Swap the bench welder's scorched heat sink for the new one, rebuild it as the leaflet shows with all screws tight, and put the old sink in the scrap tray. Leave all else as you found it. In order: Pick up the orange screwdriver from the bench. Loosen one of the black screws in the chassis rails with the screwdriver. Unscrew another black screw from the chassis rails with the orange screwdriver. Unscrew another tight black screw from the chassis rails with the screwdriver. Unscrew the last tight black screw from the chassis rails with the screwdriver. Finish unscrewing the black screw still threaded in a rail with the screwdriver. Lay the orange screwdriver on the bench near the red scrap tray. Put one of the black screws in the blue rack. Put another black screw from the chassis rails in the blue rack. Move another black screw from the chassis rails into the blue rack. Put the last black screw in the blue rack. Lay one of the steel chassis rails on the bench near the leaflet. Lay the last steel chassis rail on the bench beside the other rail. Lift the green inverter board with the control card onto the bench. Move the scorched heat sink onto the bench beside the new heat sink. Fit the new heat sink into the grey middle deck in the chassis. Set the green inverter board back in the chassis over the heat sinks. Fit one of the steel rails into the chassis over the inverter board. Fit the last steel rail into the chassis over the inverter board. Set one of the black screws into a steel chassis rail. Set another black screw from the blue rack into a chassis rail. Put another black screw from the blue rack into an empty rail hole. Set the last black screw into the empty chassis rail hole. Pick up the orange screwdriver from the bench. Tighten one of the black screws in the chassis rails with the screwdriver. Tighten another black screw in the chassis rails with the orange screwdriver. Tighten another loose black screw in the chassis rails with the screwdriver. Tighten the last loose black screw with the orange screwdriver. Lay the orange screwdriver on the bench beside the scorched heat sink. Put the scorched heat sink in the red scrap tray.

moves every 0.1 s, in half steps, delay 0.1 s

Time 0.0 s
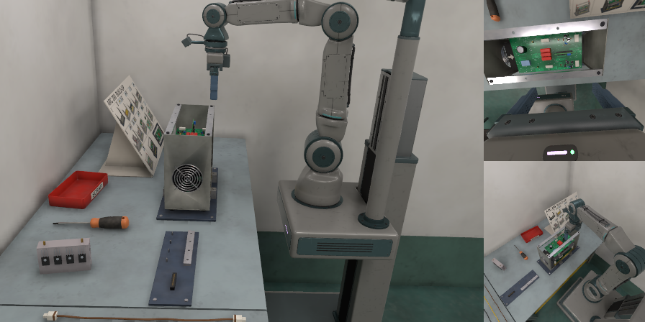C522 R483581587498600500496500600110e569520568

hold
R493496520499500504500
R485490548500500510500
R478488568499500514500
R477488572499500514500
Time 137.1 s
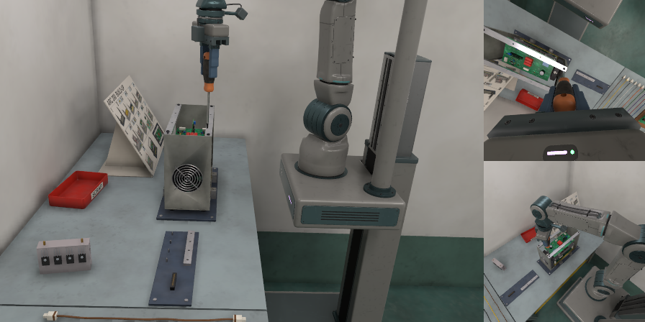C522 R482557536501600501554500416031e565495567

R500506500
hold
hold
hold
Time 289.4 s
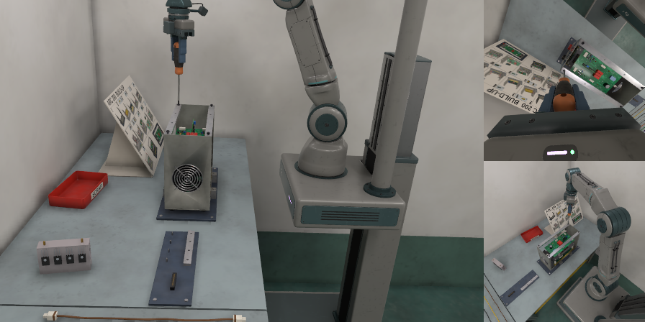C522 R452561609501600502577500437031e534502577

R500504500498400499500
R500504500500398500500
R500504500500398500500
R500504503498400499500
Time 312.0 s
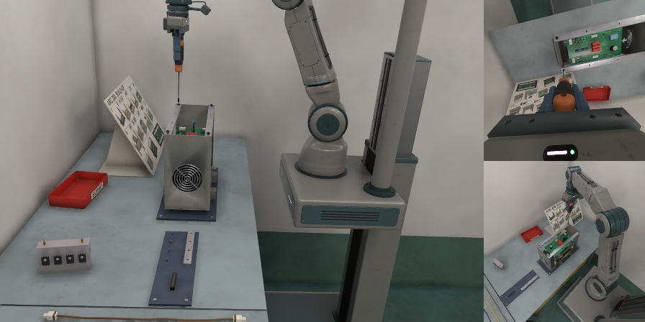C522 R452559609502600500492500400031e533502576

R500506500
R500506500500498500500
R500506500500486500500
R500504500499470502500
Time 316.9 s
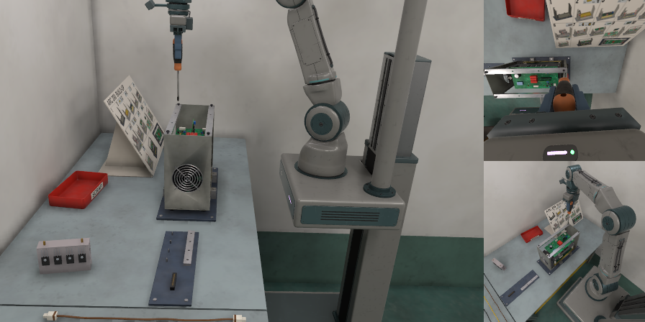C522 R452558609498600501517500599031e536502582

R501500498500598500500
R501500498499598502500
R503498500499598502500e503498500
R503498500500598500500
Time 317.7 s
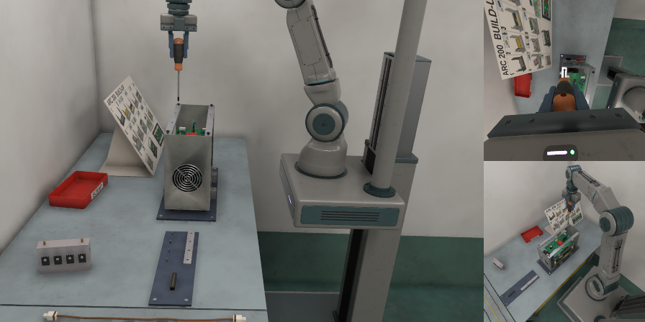C522 R452558609500600502600500501031e535502579

R500498500500600500500
R500500500500598500500
R501502498500598500500
R500500500500598500500
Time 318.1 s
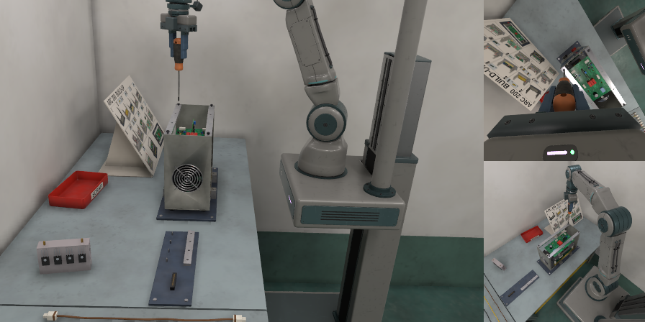C522 R452558609502600501574500432031e534502577

R500500500500598500500
R499500502500598500500
R498500499500592500500
R498500499500558500500
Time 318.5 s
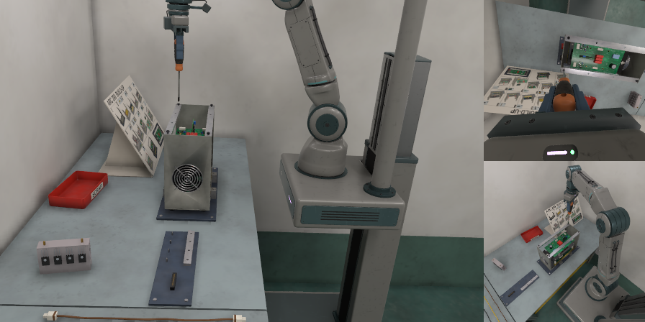C522 R452558609502600500509500400031e533502576

R500500500
hold
hold
hold
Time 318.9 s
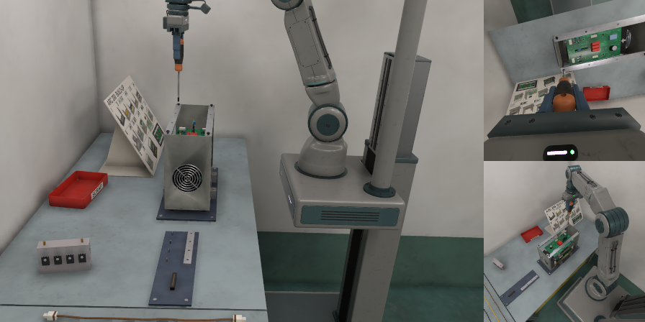C522 R452558609502600499493500400031e533502575

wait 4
R502504501
R500508503
R500508503
R502508501
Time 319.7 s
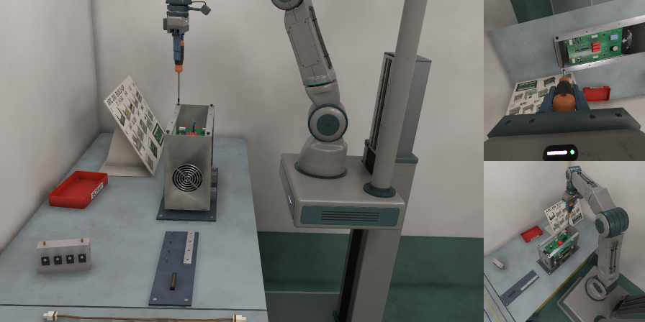C522 R452559609502600499493500400031e533502575

R500506500
R500504500500498500500
R500504500500486500500
R502502501500472500500
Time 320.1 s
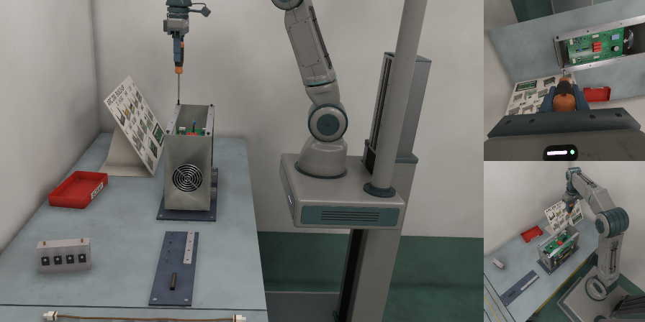C522 R452560609502600500497500400031e533502575

R502502501500464500500
R503502500500458500500
R501502498501436498500
R501502498501412498500
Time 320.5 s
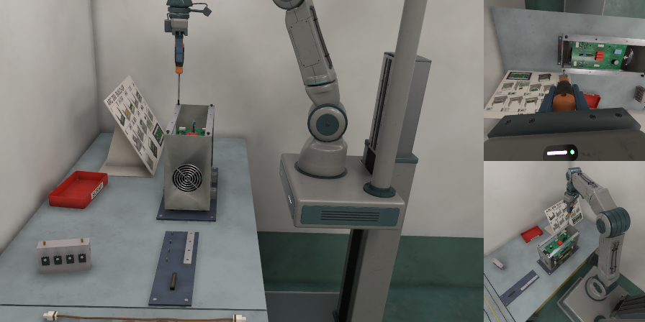C522 R452560609501600501540500408031e534502576

R500502500500402497500
R502502501498400499500
R502502501498398499500
R500502500500398500500
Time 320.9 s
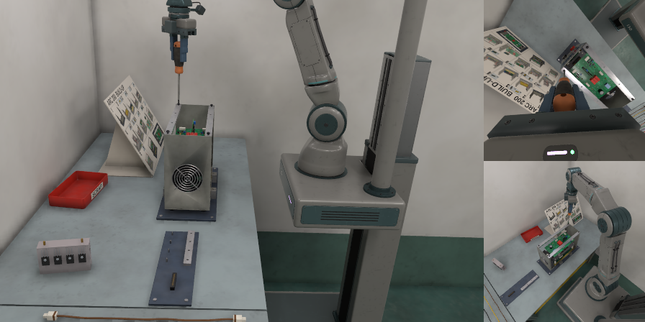C522 R452560609500600502592500461031e535502578

R500502500501398498500
R500502500500400500500
R502502501500400500500
R499502502500398500500e504500515
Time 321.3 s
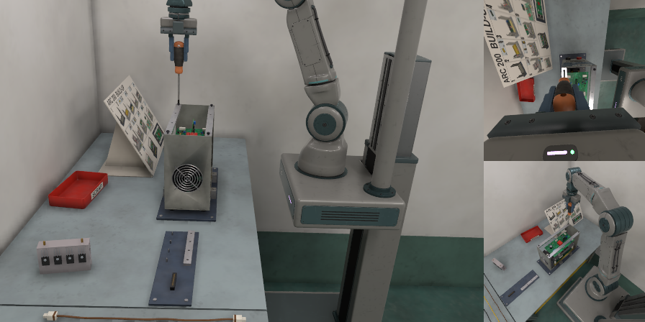C522 R453560609499600502597501526031e536502579

R499502502501398498500
R499502502500398500500
R499504502500400500500
R497504500500400500500
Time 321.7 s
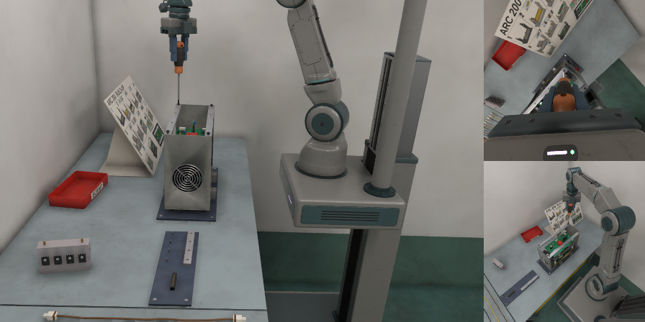C522 R453560609498600501552500585031e536502582

R497504500501398498500
R498504499500398500500
R500504500500398500500
R500504500500398500500
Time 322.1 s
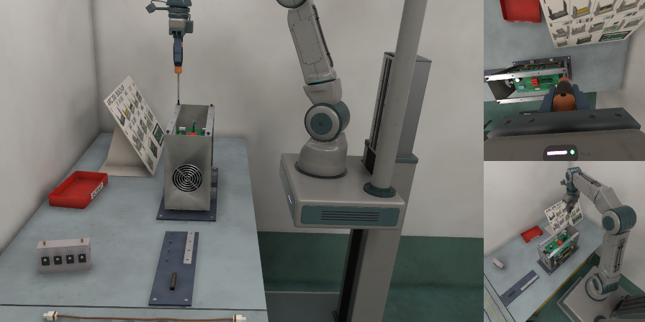C522 R453560609498600499470500595031e536502583

R498504499500400500500
R498502499500400500500
R498502499500398500500
R498504499500398500500
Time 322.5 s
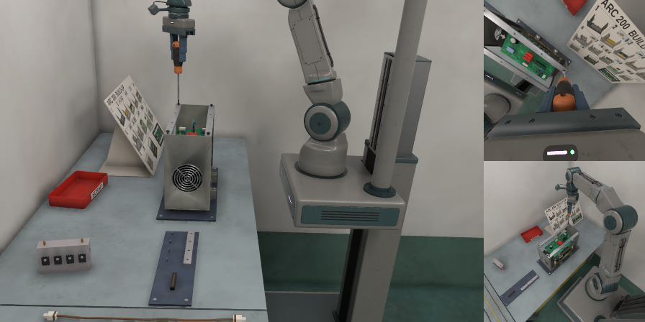C522 R453560610499600499417500556031e537502585

R498504499500400500500
R498504499500406500500
R498504499497440500500
hold
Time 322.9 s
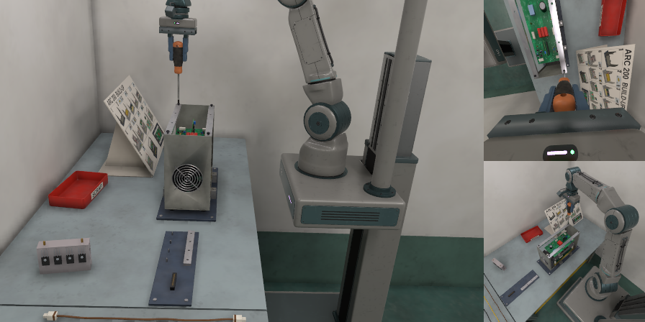C522 R452560610500600498400500497031e537502587

hold
R500504497500500500500
hold
hold
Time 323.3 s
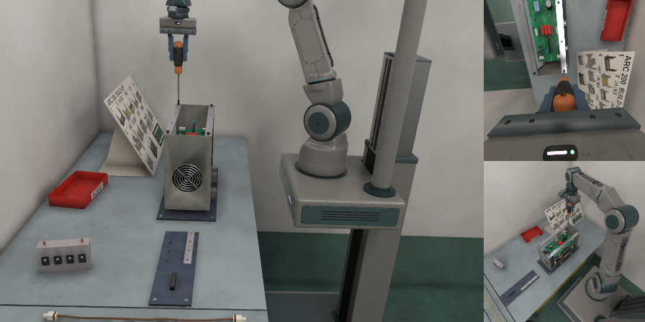C522 R452560610500600499400500495031e537502587

R500498500
R500492500
R500488500
R500486500499508502500
R499492502500542500500
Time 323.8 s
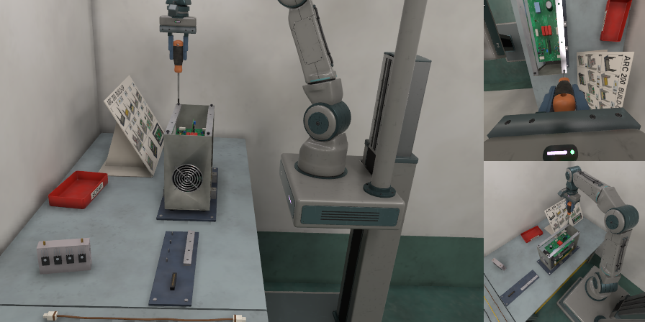C522 R452558609500600498400500496031e537502587

R499496502500578500500
R498500499500594500500
R500500500500598500500
R502500501500598500500
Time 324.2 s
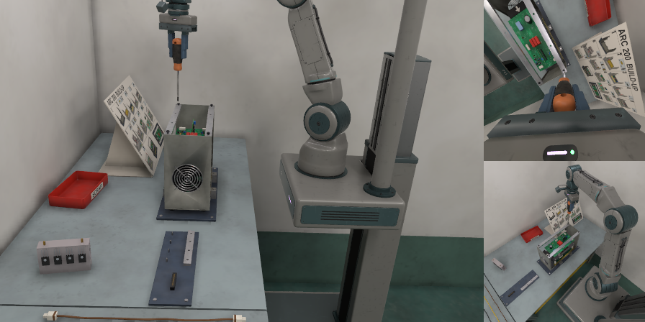C522 R452558610499600498419500559031e537502585

R503500500500598500500e501500498
R503498500500598500500
R502498501500598500500
R502498501500598500500
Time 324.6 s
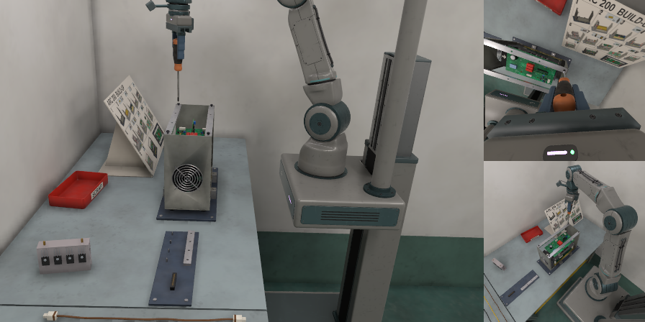C522 R453558609498600500480500598031e537502584

R502500501500598500500
R501500498500598500500
R501500498500598500500
R500498500500598500500
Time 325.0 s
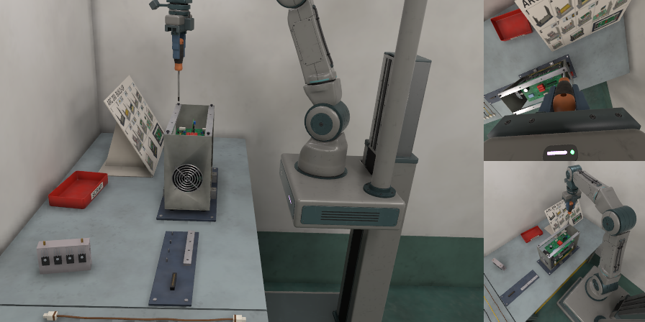C522 R453558609498600501543500590031e536502582

R500498500500598500500
R500500500500598500500
R501500498500598500500
R501500498500598500500
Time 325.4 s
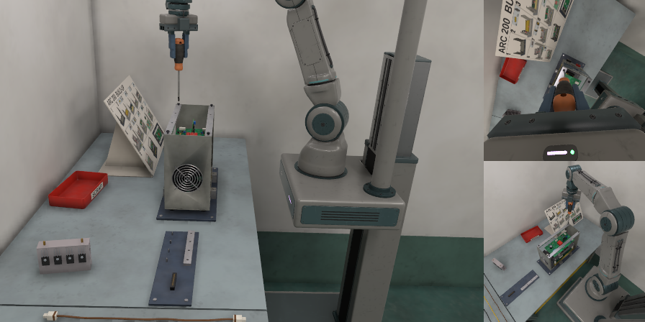C522 R453558609500600502593500537031e535502580

R500500500499600502500
R500500500499600502500
R500498500500598500500
R498498499500598500500
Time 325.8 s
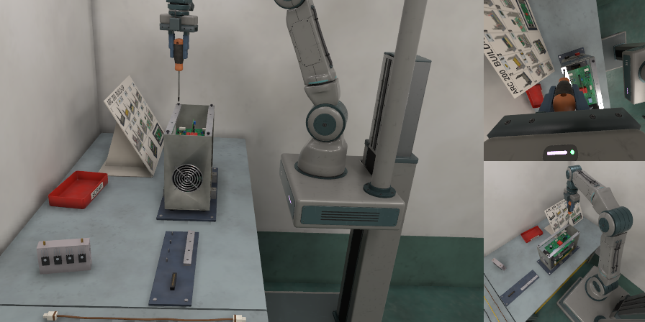C522 R452558609501600502593500464031e535502578

R498498499500598500500
R500500500500598500500
R500500500500598500500
R498500499500598500500
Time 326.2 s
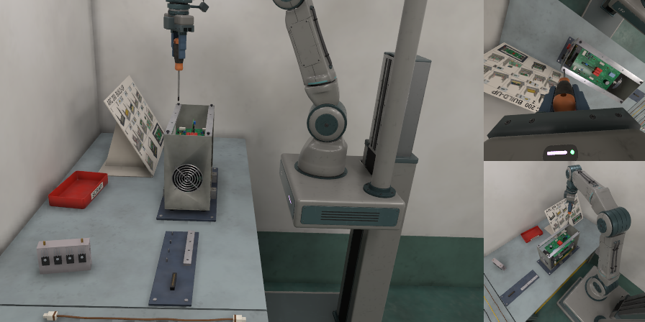C522 R452558609502600500536500407031e534502576

R498500499500592500500
R500500500500558500500
hold
hold
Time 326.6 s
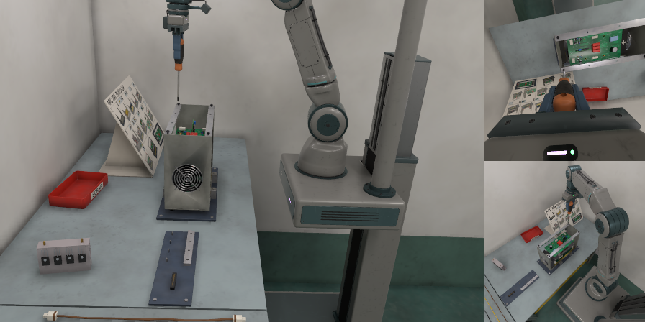C522 R452558609502600500492500400031e534502575

hold
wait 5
R500504500500502500500
R500508500
R501508498
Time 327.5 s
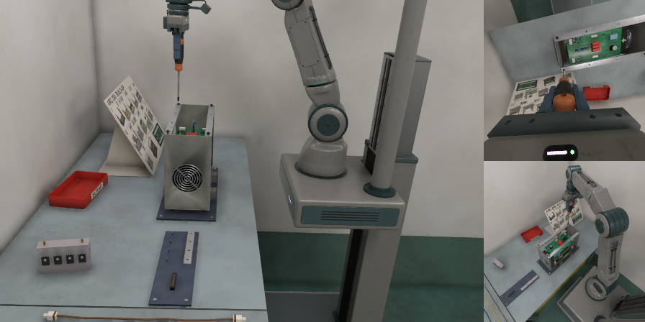C522 R452559609502600500492500400031e533502575

R501506498
R500506500
R500506500500496500500
R500506500500484500500
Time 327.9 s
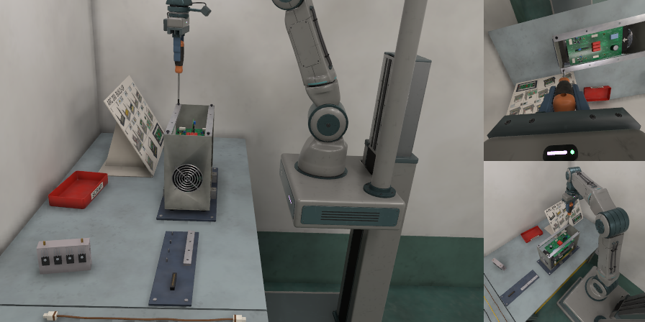C522 R452560609502600500493500400031e534502575

R500506500500470500500
R500502500498464499500
R500502500498458499500
R500502500498436499500
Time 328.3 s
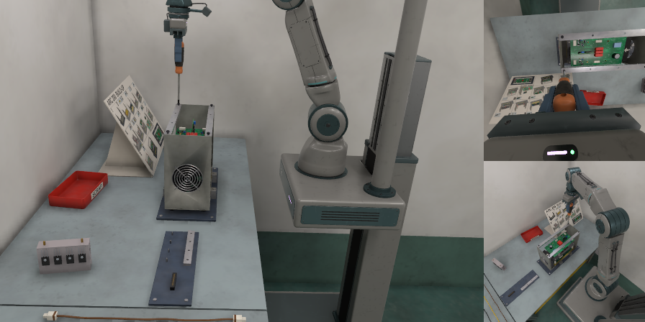C522 R452560609502600500514500401031e534502576

R501502498500414500500
R501502498500402500500e507498515
R502502501498398499500
R500502503498398499500
